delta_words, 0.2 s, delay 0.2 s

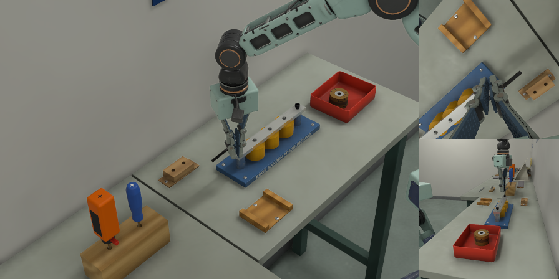R 16 1092 1240, 0 100 0, -94 0 -33, 4. Base. Camera 1199, -3 65 76, 100 4 0

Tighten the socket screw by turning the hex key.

R left 28 down 1 away 53 tipaway 0 open 3 B500500500
